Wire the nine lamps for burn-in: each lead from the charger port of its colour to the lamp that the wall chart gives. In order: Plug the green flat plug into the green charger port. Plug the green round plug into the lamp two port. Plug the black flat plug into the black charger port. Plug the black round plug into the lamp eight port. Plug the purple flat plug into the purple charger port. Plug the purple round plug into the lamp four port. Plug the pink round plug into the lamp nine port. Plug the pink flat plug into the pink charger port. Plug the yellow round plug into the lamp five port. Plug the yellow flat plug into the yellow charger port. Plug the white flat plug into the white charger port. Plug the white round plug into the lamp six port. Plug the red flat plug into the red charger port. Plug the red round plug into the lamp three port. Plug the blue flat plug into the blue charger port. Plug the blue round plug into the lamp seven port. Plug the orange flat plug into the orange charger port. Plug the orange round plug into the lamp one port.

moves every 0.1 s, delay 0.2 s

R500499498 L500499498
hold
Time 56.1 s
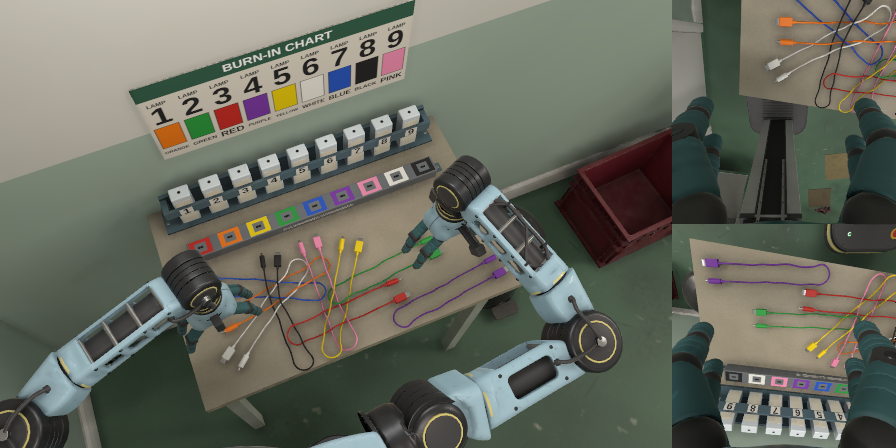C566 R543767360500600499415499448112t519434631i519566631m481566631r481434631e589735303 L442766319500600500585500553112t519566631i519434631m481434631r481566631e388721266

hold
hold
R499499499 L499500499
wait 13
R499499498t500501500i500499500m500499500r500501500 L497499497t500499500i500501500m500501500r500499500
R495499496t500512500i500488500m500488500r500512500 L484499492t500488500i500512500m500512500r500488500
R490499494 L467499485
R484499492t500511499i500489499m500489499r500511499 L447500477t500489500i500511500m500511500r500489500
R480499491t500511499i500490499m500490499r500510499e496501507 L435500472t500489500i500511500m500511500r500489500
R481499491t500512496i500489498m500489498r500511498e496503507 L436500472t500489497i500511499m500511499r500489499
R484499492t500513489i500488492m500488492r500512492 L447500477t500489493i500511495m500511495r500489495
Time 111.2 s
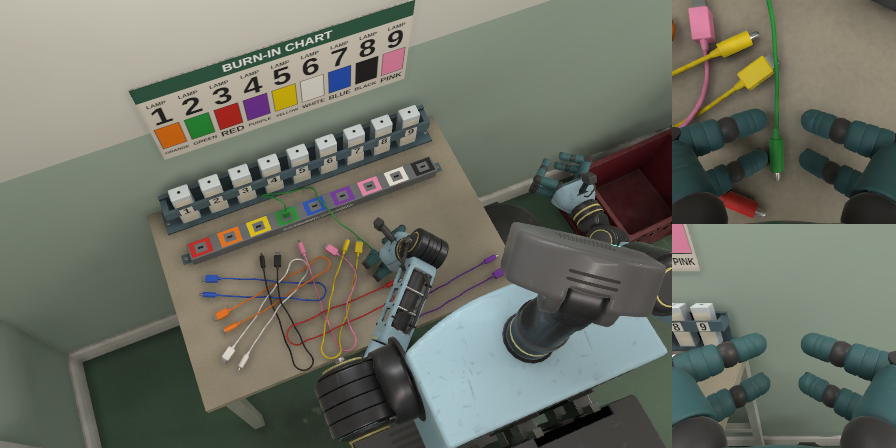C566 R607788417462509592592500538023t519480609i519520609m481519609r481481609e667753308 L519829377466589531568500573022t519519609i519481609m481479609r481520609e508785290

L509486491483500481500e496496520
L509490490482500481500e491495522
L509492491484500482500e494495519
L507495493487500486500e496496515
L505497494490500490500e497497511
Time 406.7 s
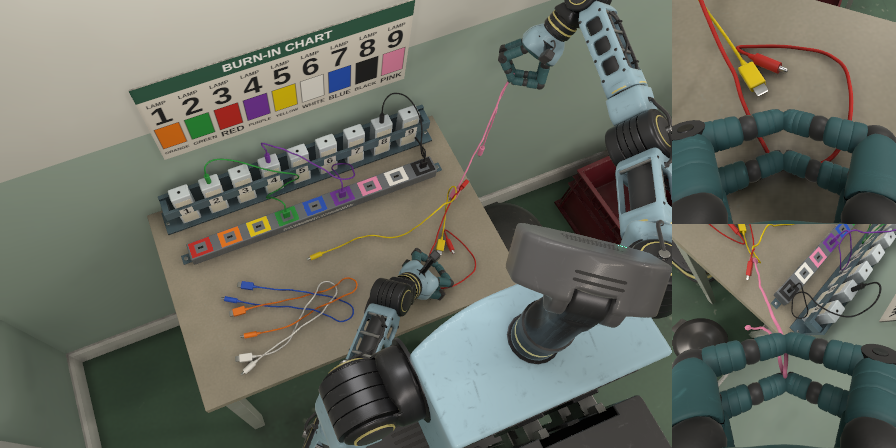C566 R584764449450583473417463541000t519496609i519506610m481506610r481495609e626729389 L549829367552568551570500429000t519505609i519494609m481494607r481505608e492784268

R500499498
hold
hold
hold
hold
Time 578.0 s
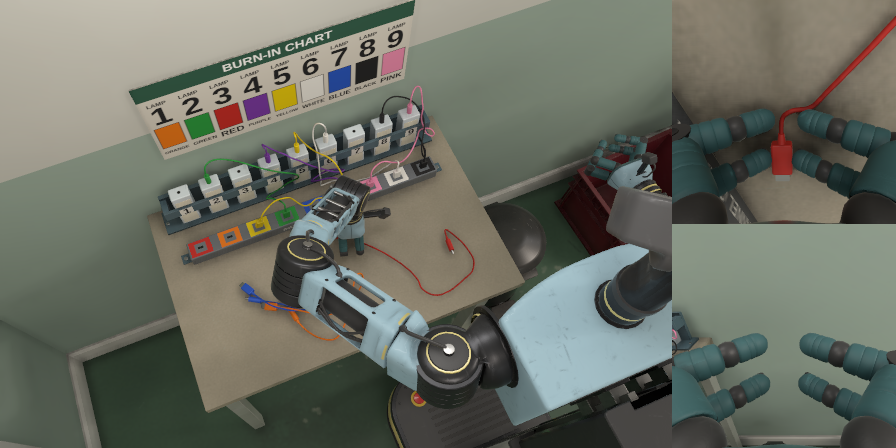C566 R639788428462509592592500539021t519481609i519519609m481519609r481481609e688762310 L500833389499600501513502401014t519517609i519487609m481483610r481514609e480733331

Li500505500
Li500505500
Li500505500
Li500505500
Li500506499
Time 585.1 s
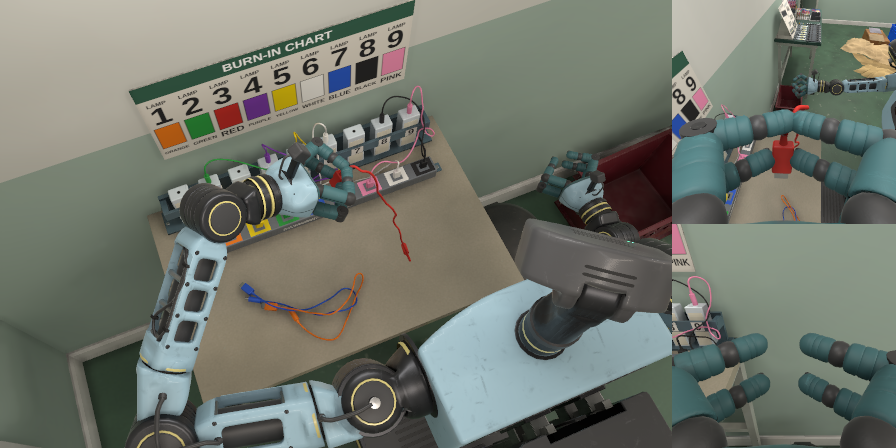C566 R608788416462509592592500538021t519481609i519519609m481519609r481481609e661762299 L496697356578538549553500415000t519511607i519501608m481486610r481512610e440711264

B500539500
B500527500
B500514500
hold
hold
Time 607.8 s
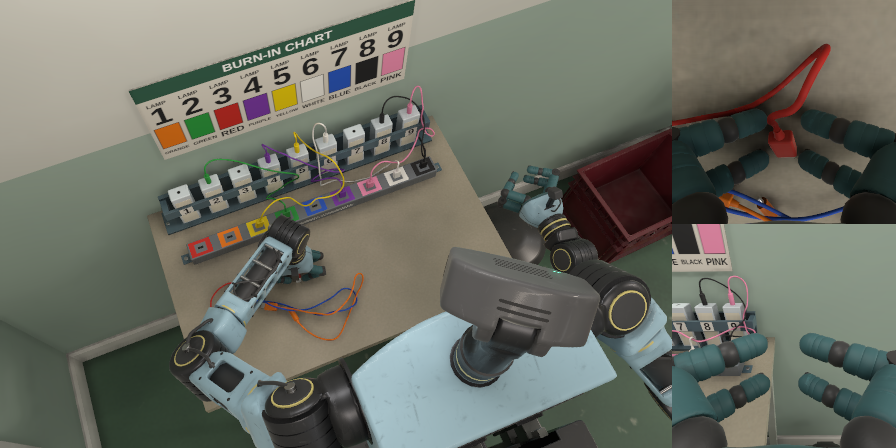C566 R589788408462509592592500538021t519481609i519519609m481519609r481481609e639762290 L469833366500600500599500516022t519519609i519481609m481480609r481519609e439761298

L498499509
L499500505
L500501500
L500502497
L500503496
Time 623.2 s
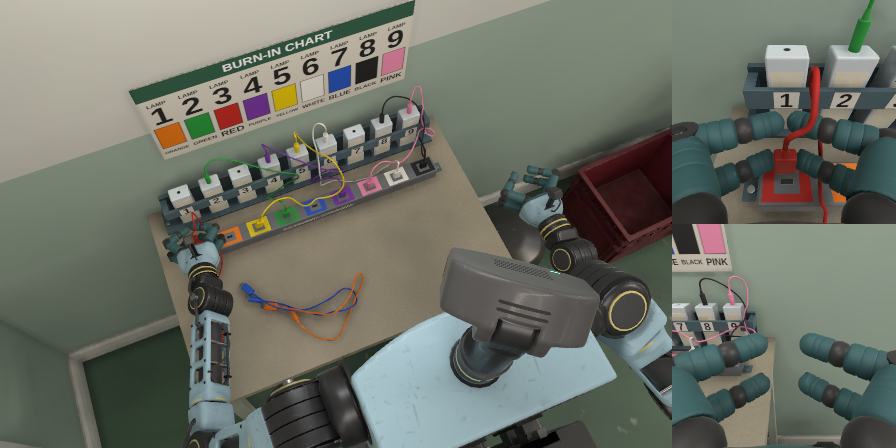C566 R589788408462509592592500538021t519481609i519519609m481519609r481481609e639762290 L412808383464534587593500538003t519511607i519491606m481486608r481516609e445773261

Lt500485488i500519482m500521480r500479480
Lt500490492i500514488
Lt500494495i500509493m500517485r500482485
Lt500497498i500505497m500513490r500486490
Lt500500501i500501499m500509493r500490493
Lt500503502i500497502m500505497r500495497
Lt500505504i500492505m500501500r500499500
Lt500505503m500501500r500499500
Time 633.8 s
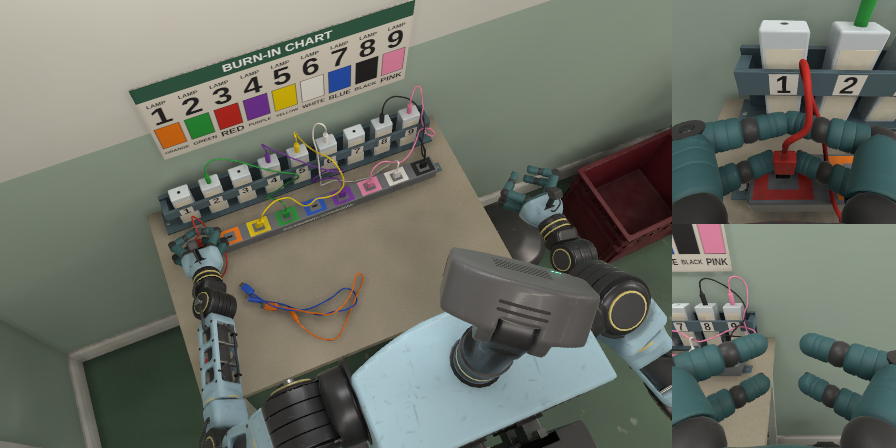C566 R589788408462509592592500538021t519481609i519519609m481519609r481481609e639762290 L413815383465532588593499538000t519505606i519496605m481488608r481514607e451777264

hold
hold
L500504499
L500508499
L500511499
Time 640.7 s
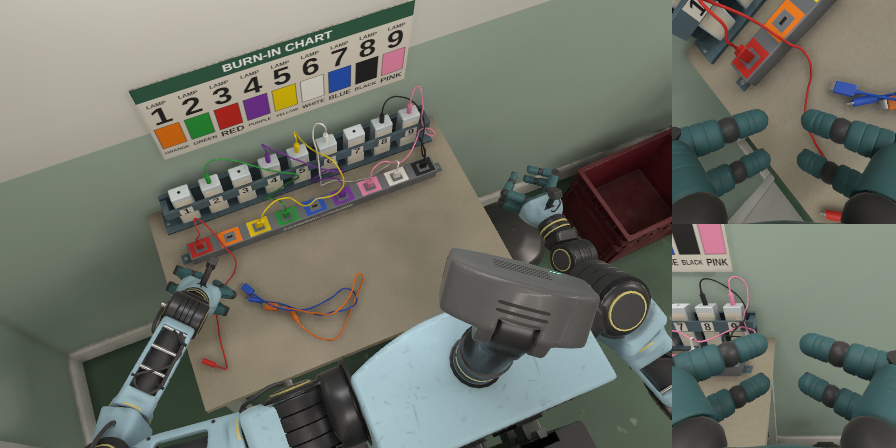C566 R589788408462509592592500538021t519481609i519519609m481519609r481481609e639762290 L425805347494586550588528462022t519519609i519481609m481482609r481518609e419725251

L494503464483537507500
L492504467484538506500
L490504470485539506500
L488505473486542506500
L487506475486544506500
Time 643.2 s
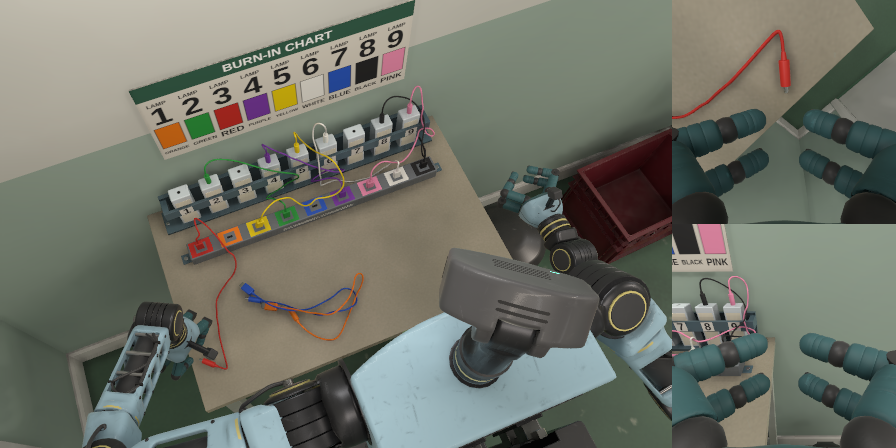C566 R589788408462509592592500538021t519481609i519519609m481519609r481481609e639762290 L418816317500600500459500409025t519521609i519480609m481480609r481520609e419723251

L525530489500494500500
L521530491500495500500
L516528493500496500500
L510524496
L506520497
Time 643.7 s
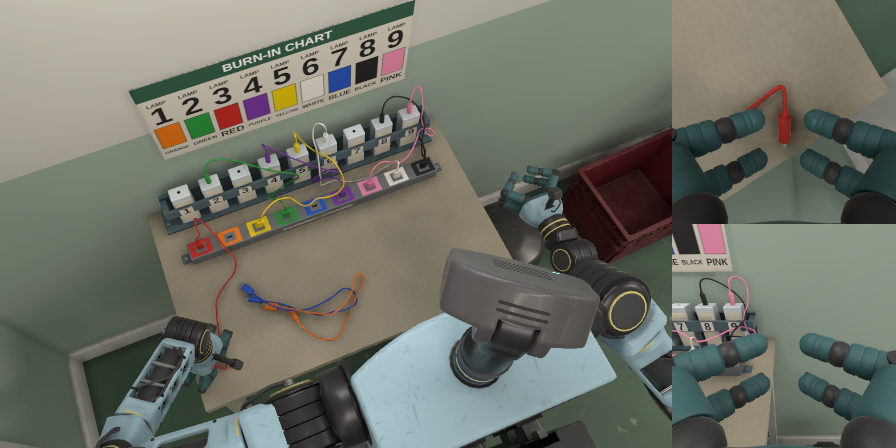C566 R589788408462509592592500538021t519481609i519519609m481519609r481481609e639762290 L428828312500600500467500406026t519521609i519479609m481479609r481521609e419728251

L502514498
L501510499
hold
hold
Lt500500501i500500501
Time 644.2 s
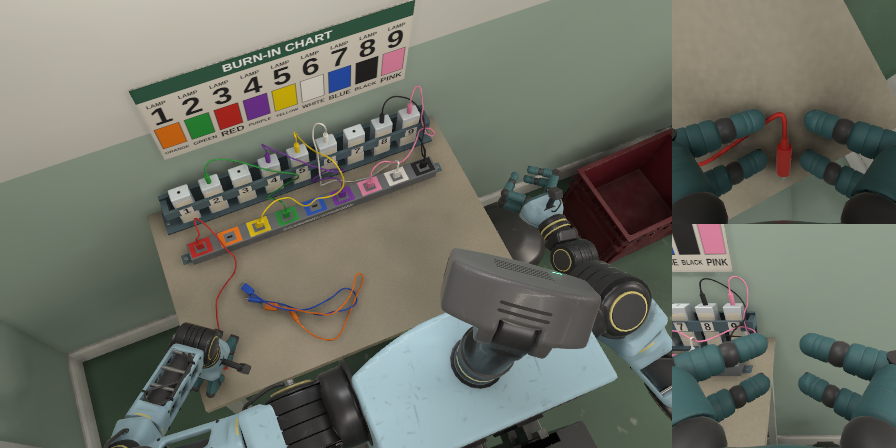C566 R590788408462509592592500538021t519481609i519519609m481519609r481481609e639762290 L429834312500600500468500405026t519521608i519479608m481479608r481521608e420734251

Lr500501501
hold
Lm500499502
Lt500496501i500504501m500504501r500496501
hold
Lt500496501i500504501m500504501r500496501
Lt500496501i500504501m500504501r500496501
Lt500496501i500504501m500504501r500496501
Lt500496501i500504501m500504501r500496501
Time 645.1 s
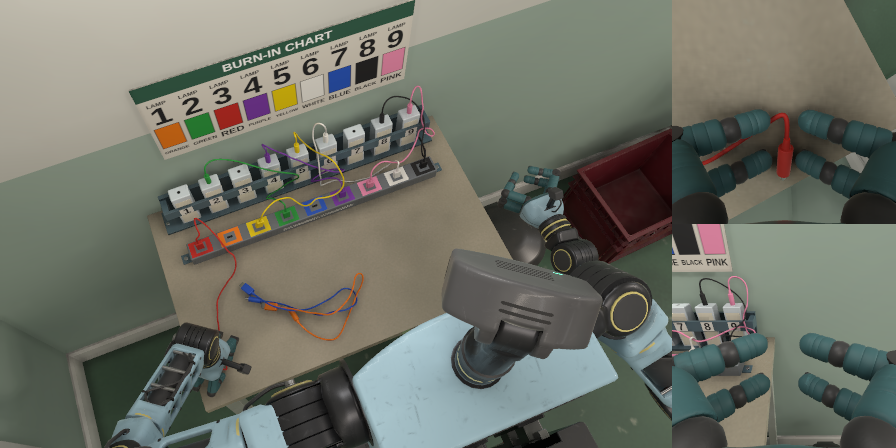C566 R590788408462509592592500538021t519481609i519519609m481519609r481481609e639762290 L430834312500600500468500405017t519517608i519483608m481483608r481517608e420734251

Lt500496501i500504501m500504501r500496501
Lt500496501i500504501m500504501r500496501
Lt500496501i500504501m500499501r500501501
Lt500496501i500504501
Lt500495500i500502500
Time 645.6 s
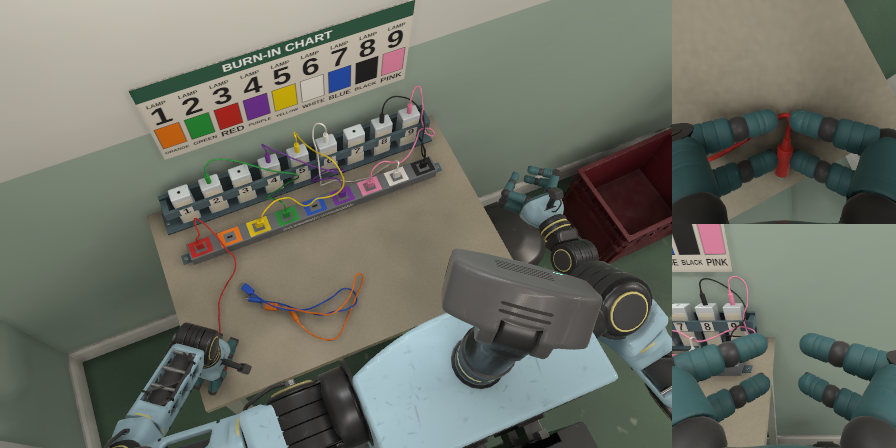C566 R590788408462509592592500538021t519481609i519519609m481519609r481481609e639762290 L430834312500600500468500405006t519511609i519488609m481488609r481512609e420734251

Lt500499499i500502499m500502499r500498499
Lt500498498i500505497m500506497r500494497
Lt500496497i500508495m500509495r500491495
L500502499i500508495
L500498499m500508496
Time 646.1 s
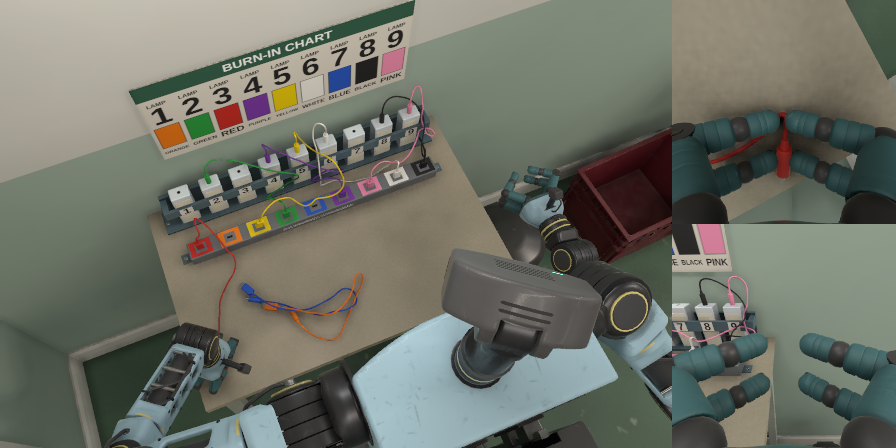C566 R590788408462509592592500538021t519481609i519519609m481519609r481481609e639762290 L430834312500600500468500405002t519508608i519489608m481488608r481511607e420734251

L500491499i500507496
L499484499i500507496
L500482499i500507496m500509495r500492496
hold
hold
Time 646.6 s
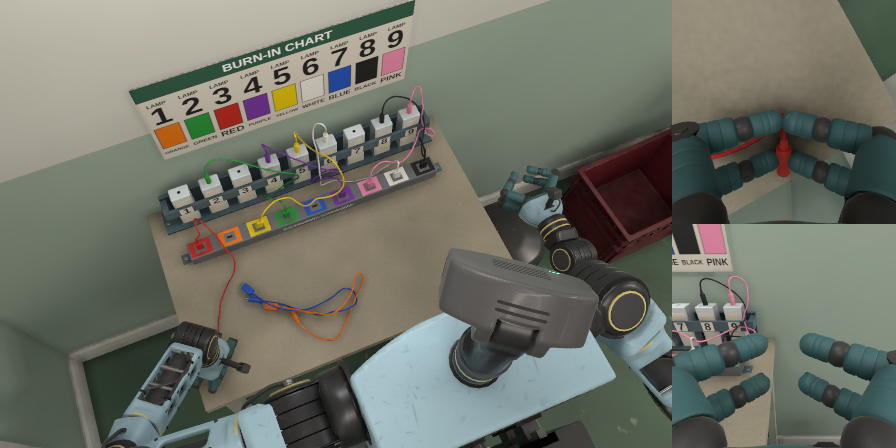C566 R589788408462509592592500538021t519481609i519519609m481519609r481481609e639762290 L429831312500600500468500405000t519506607i519492608m481489609r481511607e420732251

L500498500t500497498
L500499500
hold
hold
hold
L500490502
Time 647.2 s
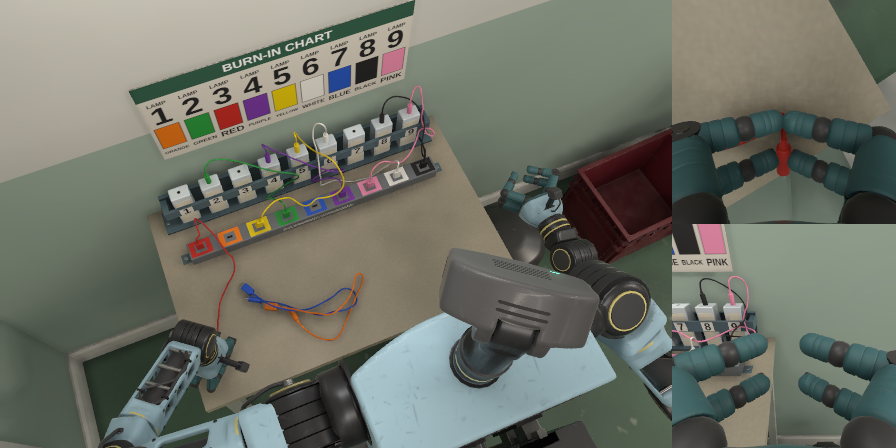C566 R589788408462509592592500538021t519481609i519519609m481519609r481481609e639762290 L429829312500600500468500405000t519506607i519492608m481489609r481510608e420730250

L500480504500498500500
L499466510500491496500
L499457515499482491500
L499452521500471485500r500492495
L500452525501464480500
L501454529504459476500
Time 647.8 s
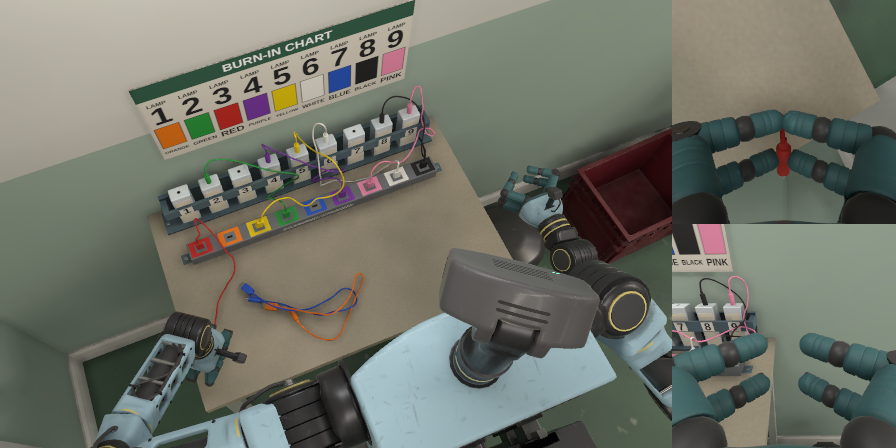C566 R589788408462509592592500538021t519481609i519519609m481519609r481481609e639762290 L429820314504600500476501403000t519506607i519492608m481489609r481510608e419725250

L501456533508458474500
L502458538512459473500
L502459542516460473500
L504461547519463473500
L504463551523464474500
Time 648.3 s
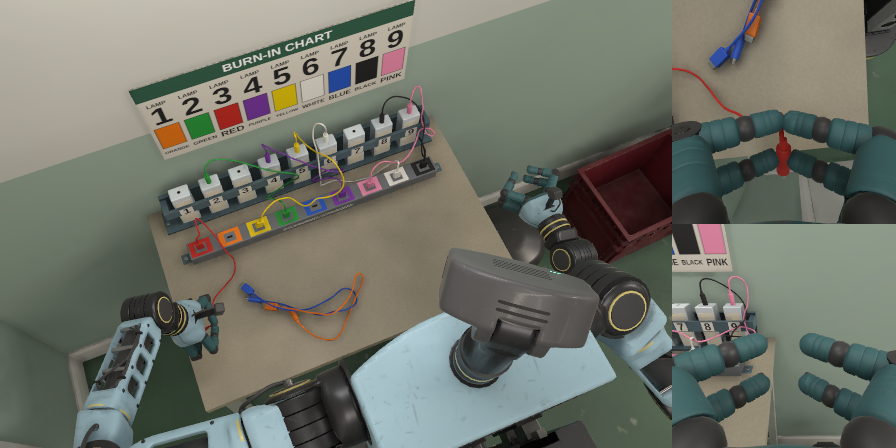C566 R589788408462509592592500538021t519481609i519519609m481519609r481481609e639762290 L430802327531594516530506405000t519506607i519493608m481489609r481510608e419716250

L505466556526467477500
L505467560528468479500
L506469563528470482500i500506496
L507471566528471484500
L508473568527472487500
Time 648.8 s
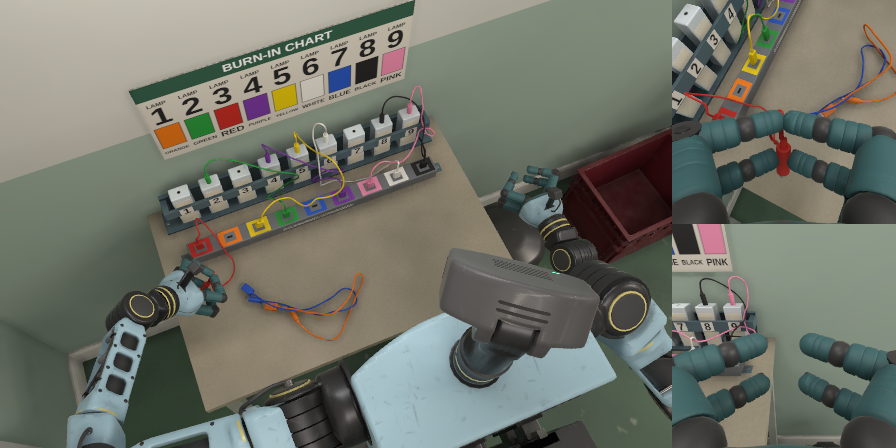C566 R589788408462509592592500538021t519481609i519519609m481519609r481481609e639762290 L432786349542568560574512434000t519506607i519493608m481489609r481510608e419714249

L508475570526471489500
L508476571525470491500
L509478572523469492500e504553545
L510482573521468493500e509554557
L511488573519467493500e518556567
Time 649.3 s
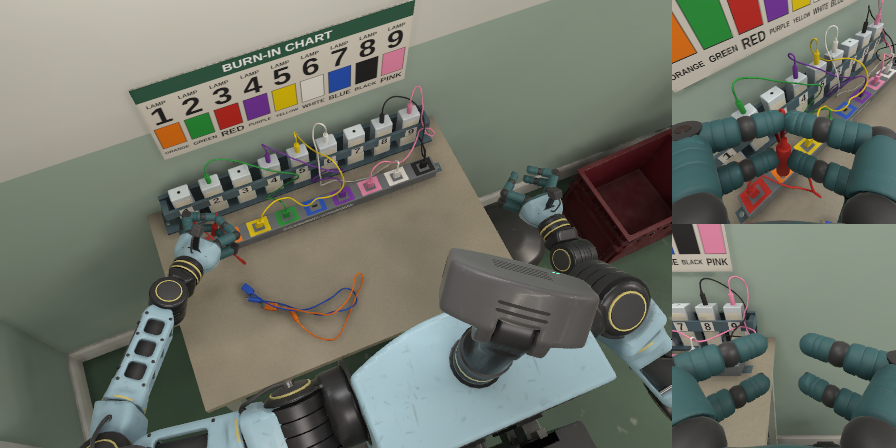C566 R589788408462509592592500538021t519481609i519519609m481519609r481481609e639762290 L435775377521533592595514473000t519506607i519493607m481489609r481510608e418730255

L510500570517467494500e532563571
L509513564515467494500e548566570
L506527551511472495500
L504536537508479496500
L503536523504487498500
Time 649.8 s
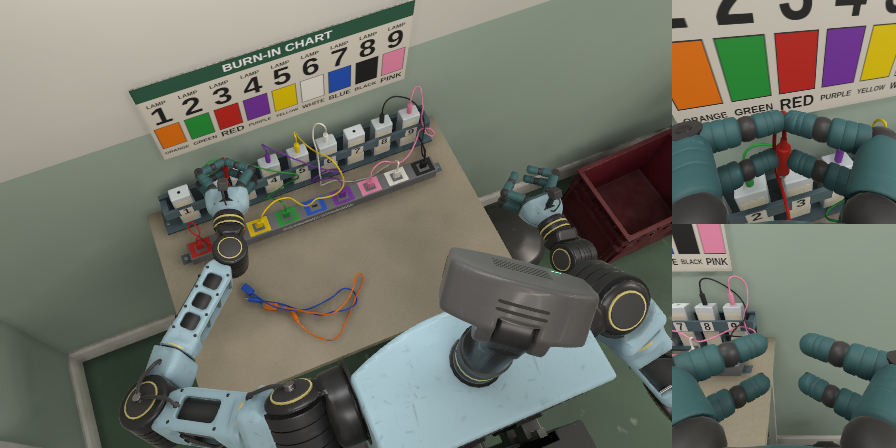C566 R589788408462509592592500538021t519481609i519519609m481519609r481481609e638762290 L436772407480508598598505519000t519506607i519494607m481489609r481510608e427753280

L502529512
L501519505
hold
hold
hold
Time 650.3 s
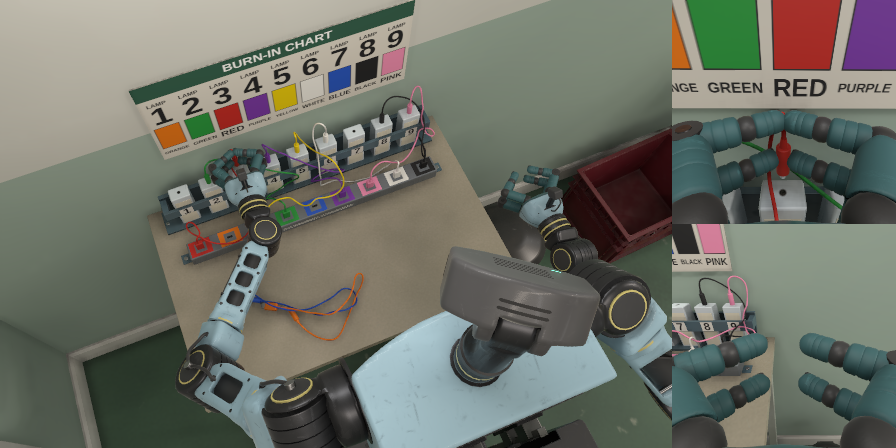C566 R590788408462509592592500538021t519481609i519519609m481519609r481481609e639762290 L437784417462502593593500538000t519506607i519494607m481489609r481510608e441765293

hold
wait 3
L499499498
hold
hold
hold
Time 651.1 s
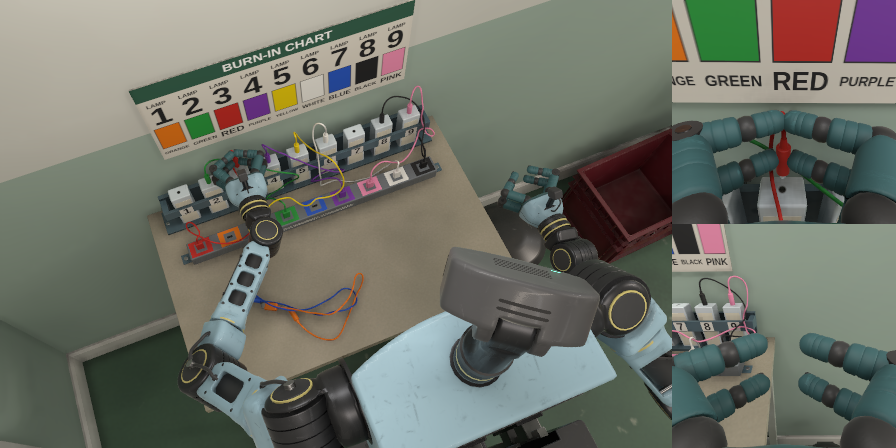C566 R589788408462509592592500538021t519481609i519519609m481519609r481481609e639762290 L436785418462503593593500538000t519506607i519493608m481489609r481510608e442766294

hold
L499503501494500497500
L498507503487500494500
L498510504484500492500
L499512504485500492500
L500510502489500495500
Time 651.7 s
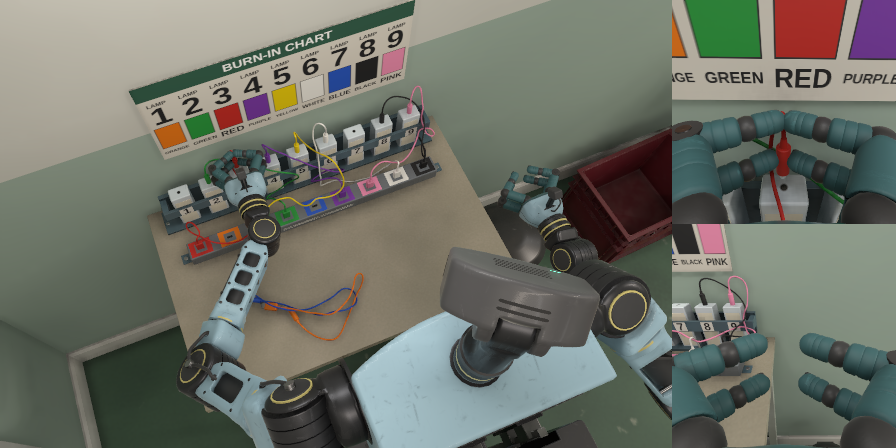C566 R589788408462509592592500538021t519481609i519519609m481519609r481481609e639762290 L436786418462508592592500538000t519506607i519493608m481489609r481510608e441765294

L500507500494500497500
L500504499
L499503499
L499502500
L500501501
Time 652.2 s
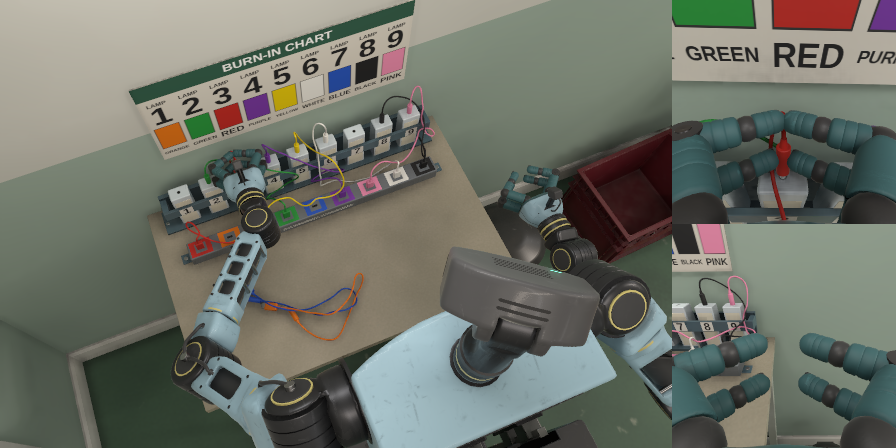C566 R589788408462509592592500538021t519481609i519519609m481519609r481481609e639762290 L436790419463524590592499538000t519506607i519493608m481489609r481510608e439762296

L500501501
L499501501
L499501501501500500500
L499501501502500501500
L500501499506500503500
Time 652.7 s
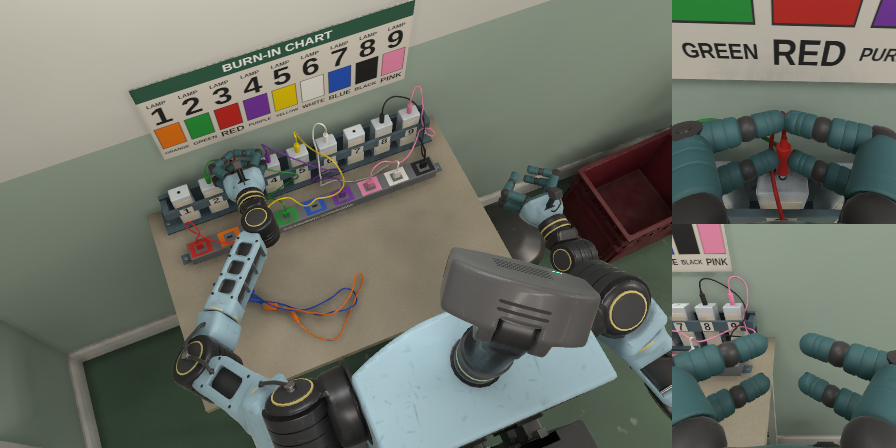C566 R590788408462509592592500538021t519481609i519519609m481519609r481481609e639762290 L435791420463524590592499538000t519506607i519493608m481489609r481510608e440762297

L500501496510500504500
L501501494514500506500
L502501493516500506500
L502502494512500505500m500509494
L501502496
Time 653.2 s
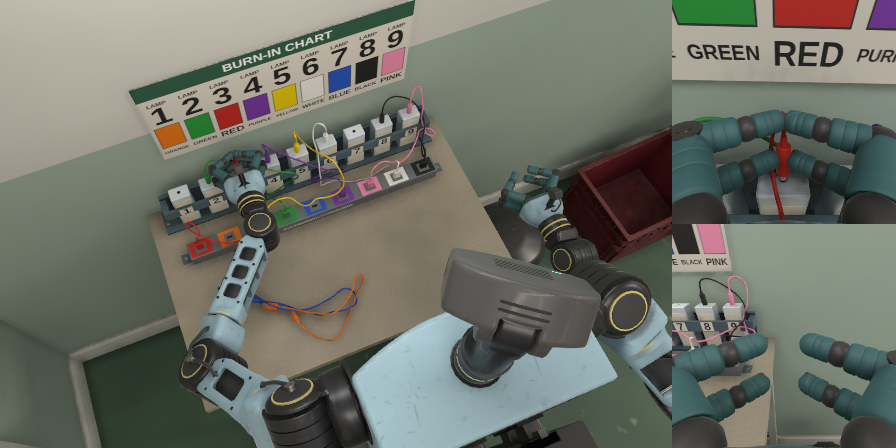C566 R590788408462509592592500538021t519481609i519519609m481519609r481481609e639762290 L435790419462515591592499538000t519506607i519493608m481489609r481510608e442765296

hold
hold
hold
L500503499t500495498i500507495m500511493r500490494
L500504499t500493496i500510492m500514490r500487491
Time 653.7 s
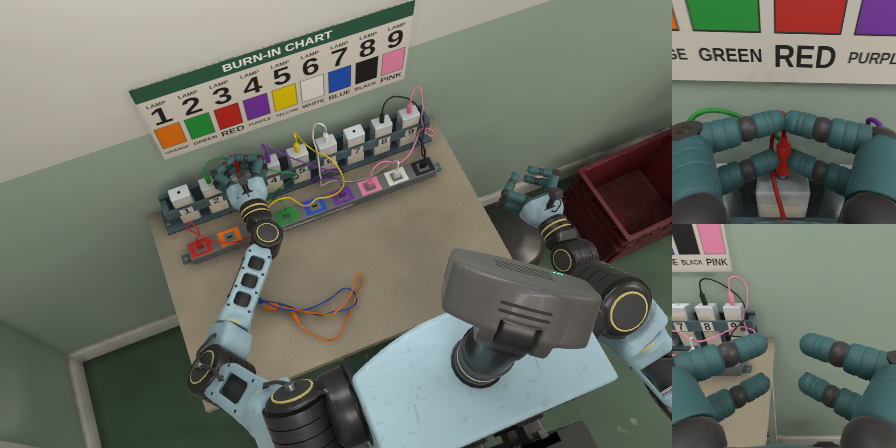C566 R590788408462509592592500538021t519481609i519519609m481519609r481481609e639762290 L436790418462504592592499538000t519506607i519493608m481489609r481510608e445768294

L500506499t500493495i500510491m500515489
L499507499i500511490r500487490
L499508499
L499509500i500511491
L499509500
hold
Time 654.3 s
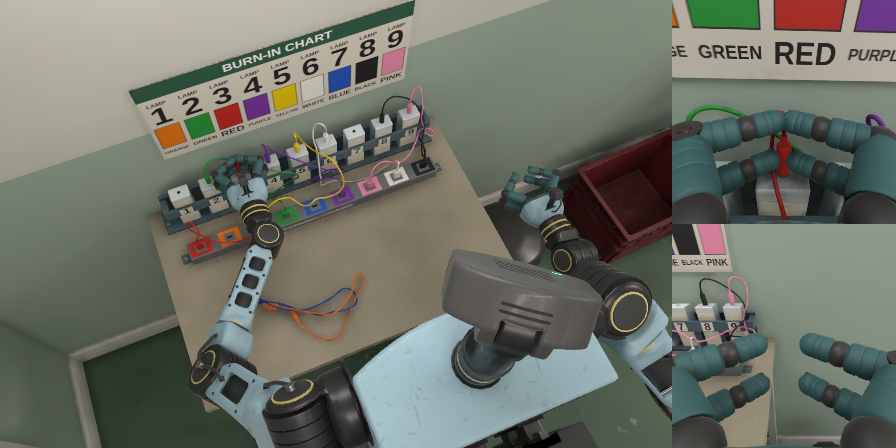C566 R590788408462508592592500538021t519481609i519519609m481519609r481481609e639762290 L436791418462504592592499538000t519506608i519493608m481489609r481510608e445768294

hold
hold
R497498498498496499500 L499502499t500495495i500509492m500513490r500489492
R493497495495492499500 L500500498t500502499i500501497m500505495r500496497
R481499487490485498500 L500500497t500510501i500491500m500495499r500506500
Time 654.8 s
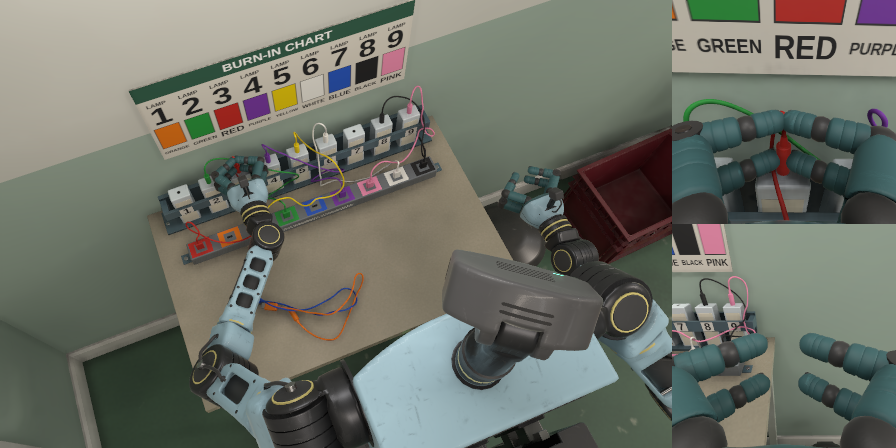C566 R590788408462508592592500538021t519481609i519519609m481519609r481481609e639762290 L436792418462504592592499538000t519506608i519493608m481489609r481510608e446768295

R468502478486479496500 L501500496t500513502i500488502m500492500r500509501
R455505469485475495500 L502499492i500488502m500492500r500510501
R446508462484473493500 L503497488500501500500m500492501r500506501
R441511457485474493500 L504494483497509501500
R439513455487475492500 L504491480493518501500i500499500m500496500e467481474
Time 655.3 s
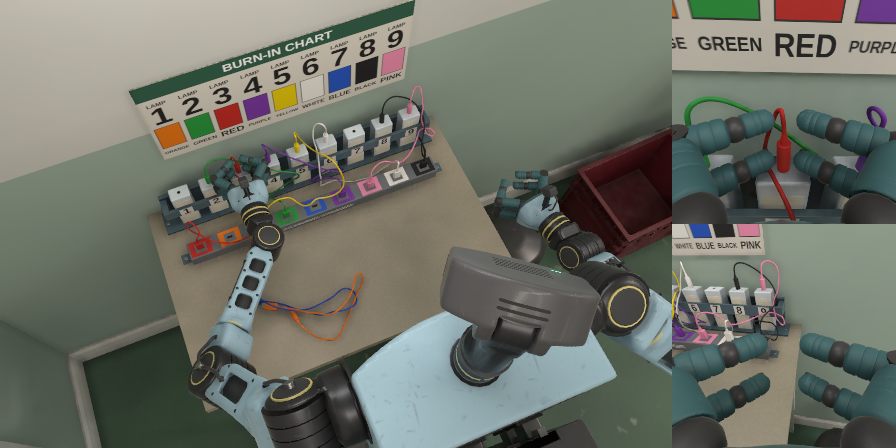C566 R581788402444522580583503556021t519481609i519519609m481519609r481481609e650751296 L437792417462504592592499538017t519518609i519484608m481483609r481517609e445769293

R439514454489476491500 L505490474488529503500m500499500r500499500e454466467
R439514453491477491500 L505491469485537504500m500502500e450455465
R440515452492479491500 L505493466484542506500
R441515452493481491500 L504496466483543507500
R441515451494482491500 L503499467484543509500
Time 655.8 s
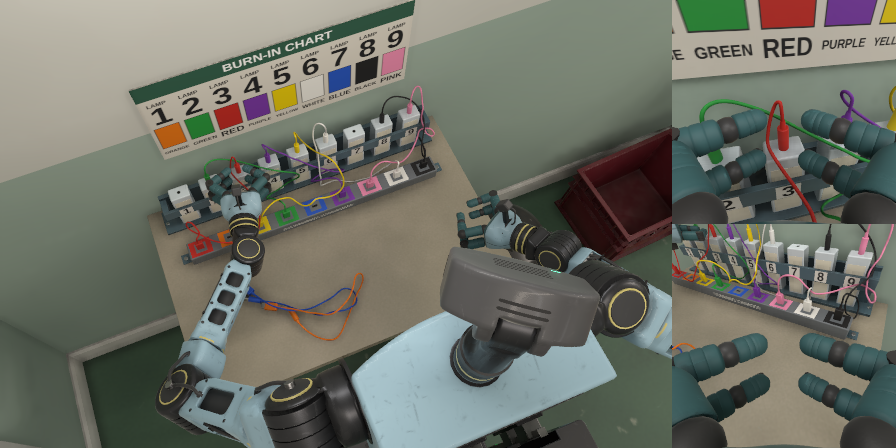C566 R556794384425541552560507580021t519481609i519519609m481519609r481481609e651753304 L439789409487514598599504513022t519519609i519481609m481478609r481519609e432760283

R441516450495483491500 L503501468484543511500m500501500
R442516449496484492500 L503503468485543513500
R443516449498485492500 L502504467486543515500
R443517448499485492500 L502506467487544517500
R444517447500486492500 L501509466487545519500
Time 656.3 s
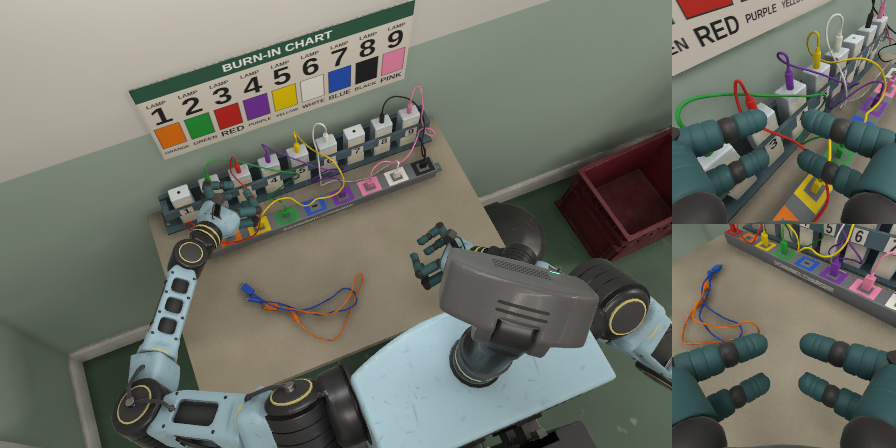C566 R532801364422554530540508591021t519481609i519519609m481519609r481481609e638768303 L442790396539537584588513454022t519519609i519481609m481481609r481519609e423747276

R445518446500487492500 L501512465488546522500e500486532
R446518447501488493500 L501515463489547525500
R452518451502489493500 L501518462490547529500
R459517457502491494500 L500522462491547532500
R471515468502492495500 L498526463493545535500
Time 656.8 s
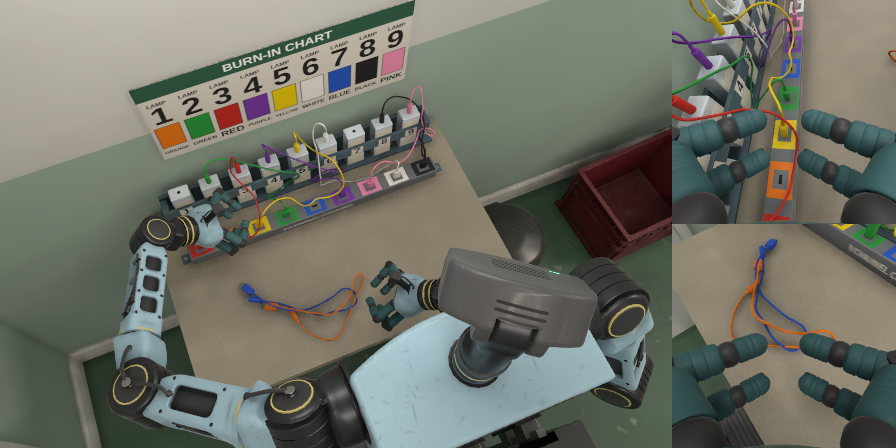C566 R509809342424563516524504597021t519481609i519519609m481519609r481481609e619778298 L443795381565563542539520410022t519519609i519481609m481481609r481519609e422742285

R481513479502494496500 L496529464495543537500
R490508489 L495532467499541538500
Re496502505 L495534471502539538500
R499501498500499500500 L495534476504536535500
R501500499 L496531482506531530500
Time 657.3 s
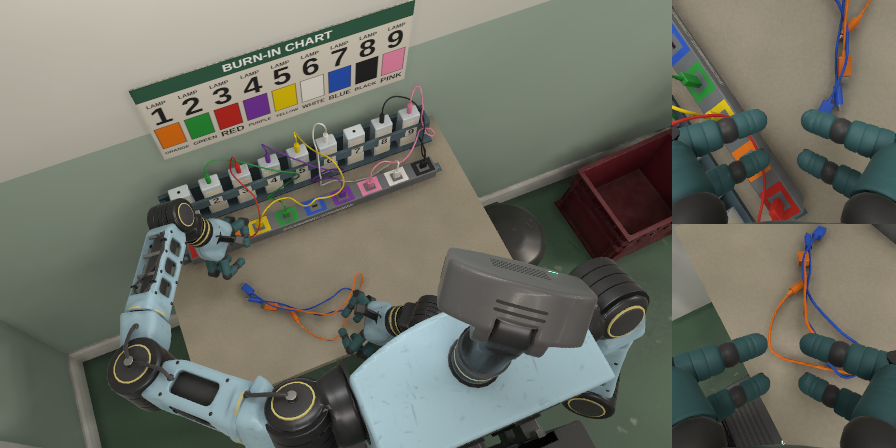C566 R497816330428568511514500599021t519481609i519519609m481519609r481481609e608781295 L442807365540592502471514405022t519519609i519481609m481481609r481519609e422739290

R501500499 L498525488505523521500
L499520492504515513500
L501513496
hold
hold
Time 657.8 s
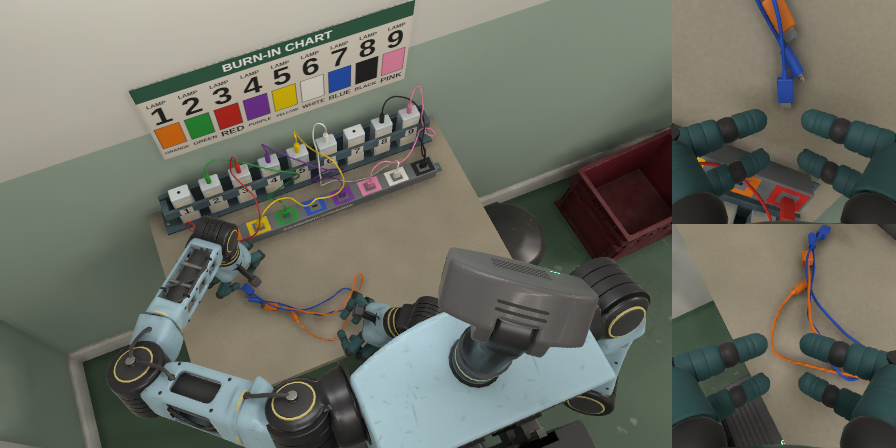C566 R497816329428568510514500599021t519481609i519519609m481519609r481481609e608781296 L439819358502600499433501426022t519519609i519481609m481481609r481519609e422739288

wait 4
L501499500
hold
hold
R497503502t500505500i500495500m500495500r500505500 L501503501500498500500
R493508504 L500507501500496500500
R489514506t500505500m500495500r500505500 L499513502500495500500
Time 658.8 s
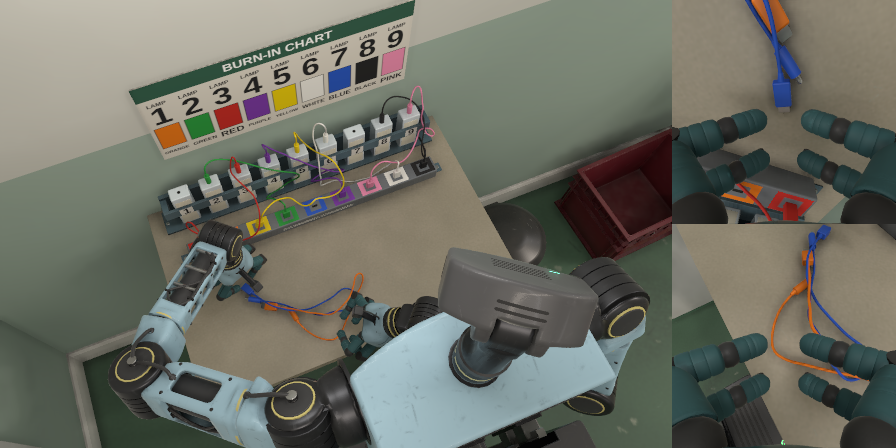C566 R497816329428568510514500599021t519481609i519518609m481519609r481481609e608781296 L439821358500600500431500428022t519519609i519481609m481481609r481519609e422740288

R487518507t500505500i500495500m500495500r500505500 L498518502500494500500
R487521506t500505500i500495500m500495500r500505500 L499521501500494500500
R490523505t500505500m500495500r500505500 L499522501500495500500
R494521503t500505500i500495500m500495500r500505500 L500519500e504505506
R498519502t500505500i500495500m500495500r500505500 L501516500501498501500
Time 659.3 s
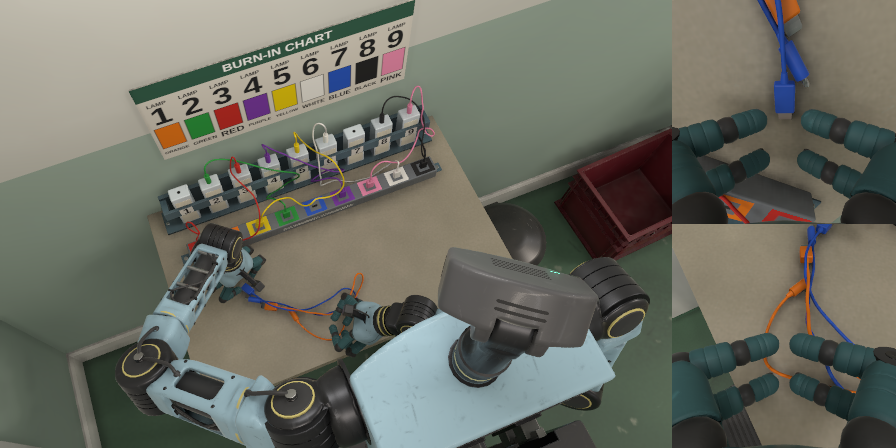C566 R492823332428568510514500599005t519490609i519511609m481511609r481489609e604783299 L438828359501600500437500423022t519519609i519481609m481481609r481519609e423743290

R500514501t500504500i500495500m500495500r500505500 L501511500
R501510500t500501499i500499499m500499499r500501499 L502507499
Rt500503497i500496497m500496497r500504497 L505503496500500500500
Rt500505496i500493495m500493495r500507495 L509501493
Rt500506496i500491494m500491494r500508495 L515500489
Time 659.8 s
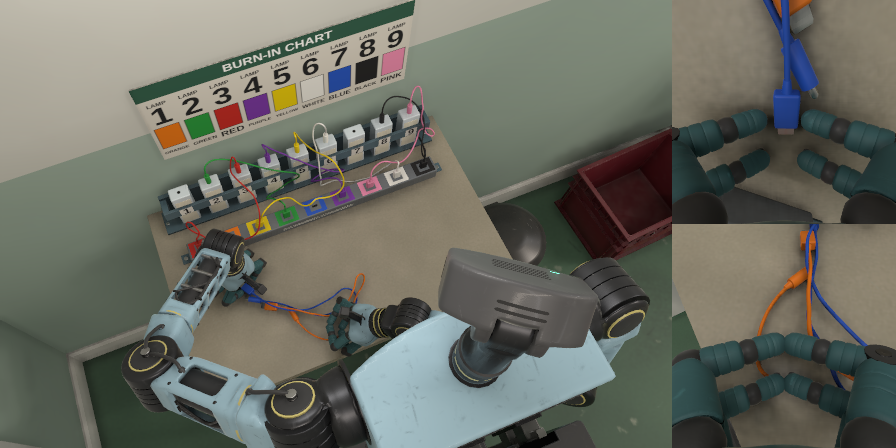C566 R490829333427568510514500599000t519494610i519507609m481507609r481493609e602784300 L438833359500600500438500421022t519519609i519481609m481481609r481519609e425745291

L520499485
L522499484
Rm500493495 L521499485
L515500489
L509500493
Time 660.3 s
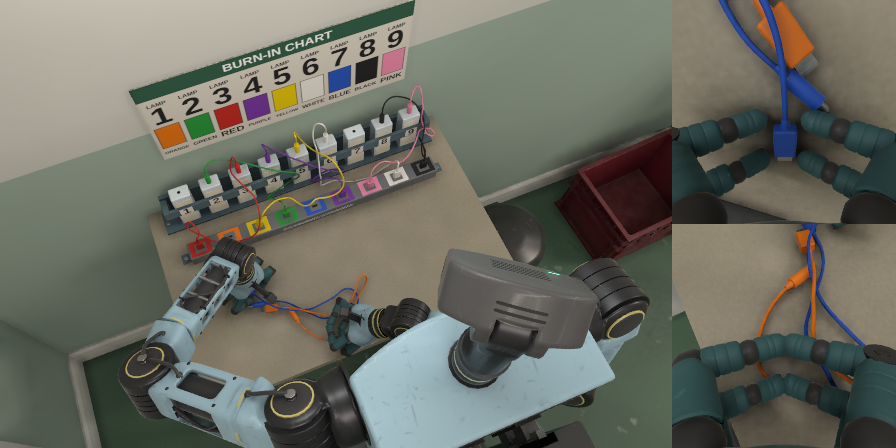C566 R490829333428568510514500599000t519495609i519506608m481505608r481494608e601784300 L444834354500600500438500421022t519519609i519481609m481481609r481519609e424745289

L503501498
L500501501
L499502501
L499503501r500501500
hold
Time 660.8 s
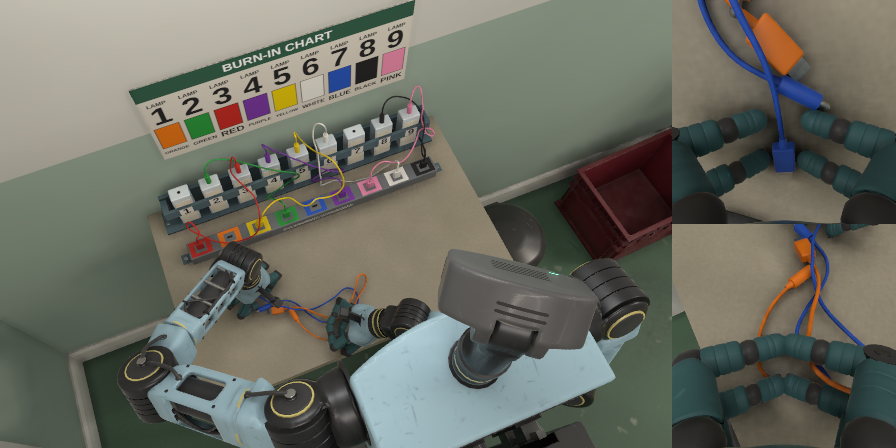C566 R490829333428568510514500599000t519495609i519506608m481505608r481494608e601784300 L447834352500600500438500421022t519519609i519481609m481481609r481518609e424745288

Lt500500501r500501501
Li500500501m500499501
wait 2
Lt500495501i500505501m500504501r500496501
hold
Lt500495500m500505500r500496500
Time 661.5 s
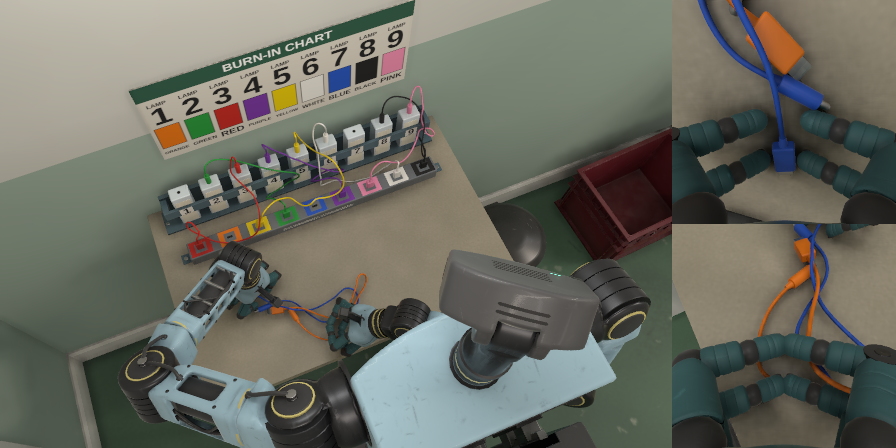C566 R490829333427568510514500599000t519495609i519506608m481505608r481494608e601784300 L447834352500600500438500421022t519519609i519481609m481481609r481518608e424745288

Lt500495500i500505500m500505500r500495500
Lt500495500i500505500m500499500r500501500
Lt500495500i500505500
Lt500495500i500505500
Lt500496501i500504501
